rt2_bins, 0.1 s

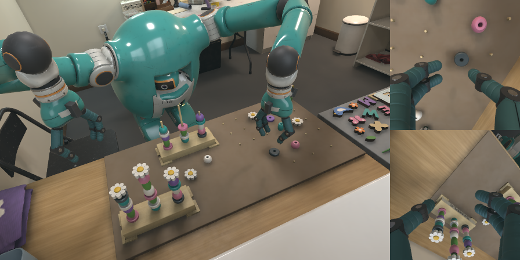R 401 -382 215, -1 1 -100, -54 84 1, 60, tips 0 -39 145, 12 38 147, -12 38 146. L 574 93 86, 0 0 -100, 100 5 0, 38, tips 0 28 146, 12 -27 147, -12 -27 147. Base. Camera 909 -345 581, -67 35 -65, 55 83 -12

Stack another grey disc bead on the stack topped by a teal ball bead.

0 128 128 128 128 128 128 133 128 128 128 128 128 128 128 128 128 131 129 124 128 128 128 179 128 128 128 128 128 128 128 128 128 128 128 128
